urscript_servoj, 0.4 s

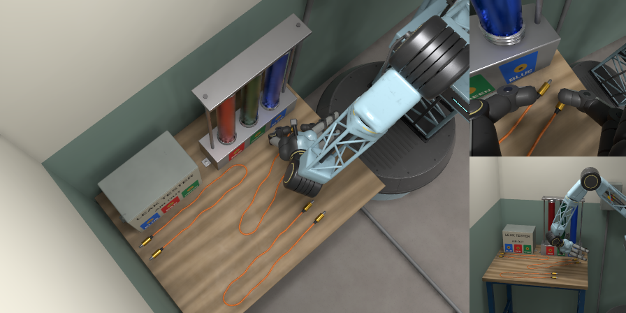R joints -8 46 -7 112 149 -63 57, 522 -129 73, -51 -54 -67, -81 57 16, 27, tips 0 -26 158, 30 124 158, 0 24 160, -30 124 158. Torso joints 472. Base. Camera 993 138 1448, -19 -22 -96, -76 65 0
servoj([-0.1396, 0.8073, -0.1282, 1.9502, 2.6059, -1.0984, 0.9883])
rq_move(210)
set_thumb([0.000, -0.026, 0.158])
set_index([0.030, 0.124, 0.158])
set_middle([0.000, 0.024, 0.160])
set_ring([-0.030, 0.124, 0.158])
set_torso([0.472])
set_base([0.000, 0.000, 0.0000])

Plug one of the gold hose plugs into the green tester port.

servoj([-0.1339, 0.8219, -0.1258, 1.9506, 2.6041, -1.0765, 0.9935])
rq_move(209)
set_index([0.030, 0.125, 0.157])
set_ring([-0.030, 0.125, 0.157])
